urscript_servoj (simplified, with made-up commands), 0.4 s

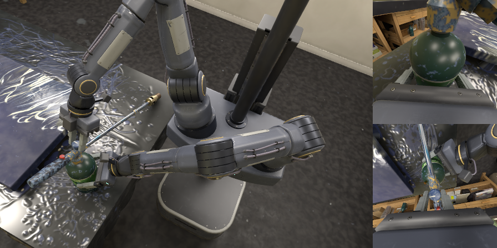R joints -16 1 -50 118 -5 30 155, 386 -415 263, 40 -2 -92, 15 99 5, 31. L joints -44 91 15 71 1 -26 146, 406 -414 89, 38 -81 -45, -91 -43 0, 93. Torso joints 531. Camera 629 -28 982, -55 -14 -82, -42 90 13
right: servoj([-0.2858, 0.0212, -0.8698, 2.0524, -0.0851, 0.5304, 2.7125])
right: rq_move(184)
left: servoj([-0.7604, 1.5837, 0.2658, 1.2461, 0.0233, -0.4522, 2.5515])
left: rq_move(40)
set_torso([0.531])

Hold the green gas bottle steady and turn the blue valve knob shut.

right: servoj([-0.2847, 0.0212, -0.8701, 2.0528, -0.0760, 0.5311, 2.7139])
right: rq_move(116)
left: servoj([-0.7717, 1.5850, 0.2564, 1.2433, 0.0460, -0.4581, 2.5495])
left: rq_move(63)
